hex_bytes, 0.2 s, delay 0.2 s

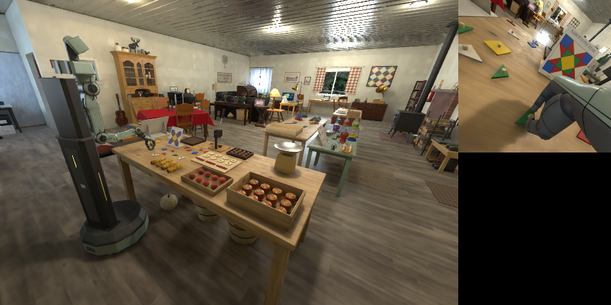R -873 729 1849, 0 100 0, 71 0 70, 10, tips 19 35 149, 21 76 150, 8 53 90, -13 48 80. Base. Camera 756, 1 38 92, 100 -3 0

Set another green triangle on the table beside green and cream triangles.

800800800800800800F547FF83F8008027CD800800800800800800800800800800
